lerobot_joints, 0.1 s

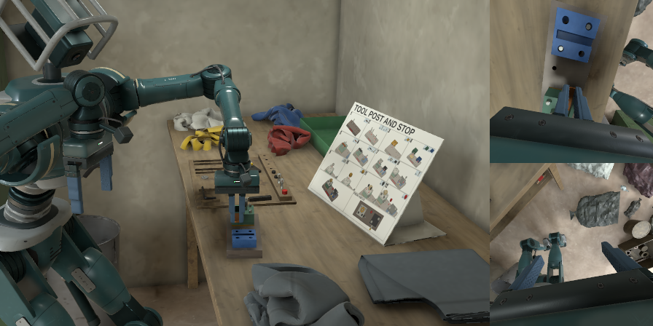R joints 134 81 -101 127 -64 112 -130, 289 -331 1059, 0 0 -100, 0 -100 0, 110. L joints 99 27 -110 97 -83 73 -6, 462 92 853, 0 0 -100, -96 -28 0, 11. Torso joints 330. Base. Camera 857 -1369 1519, -24 92 -32, 97 25 0
{"right_j1.pos": 133.9, "right_j2.pos": 81.3, "right_j3.pos": -100.5, "right_j4.pos": 127.3, "right_j5.pos": -63.7, "right_j6.pos": 111.5, "right_j7.pos": -129.5, "right_grip.pos": 100, "left_j1.pos": 99.4, "left_j2.pos": 26.5, "left_j3.pos": -110.2, "left_j4.pos": 96.6, "left_j5.pos": -83.3, "left_j6.pos": 73.2, "left_j7.pos": -6.2, "left_grip.pos": 10, "t1.pos": 329.9, "forward.pos": 0.0, "left.pos": 0.0, "turn_left.pos": 0.0}

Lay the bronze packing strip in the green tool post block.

{"right_j1.pos": 133.9, "right_j2.pos": 81.2, "right_j3.pos": -100.6, "right_j4.pos": 127.3, "right_j5.pos": -63.7, "right_j6.pos": 111.5, "right_j7.pos": -129.5, "right_grip.pos": 100, "left_j1.pos": 99.0, "left_j2.pos": 26.8, "left_j3.pos": -110.4, "left_j4.pos": 96.6, "left_j5.pos": -83.6, "left_j6.pos": 73.0, "left_j7.pos": -6.4, "left_grip.pos": 0, "t1.pos": 329.9, "forward.pos": -0.1, "left.pos": -0.1, "turn_left.pos": 0.0}
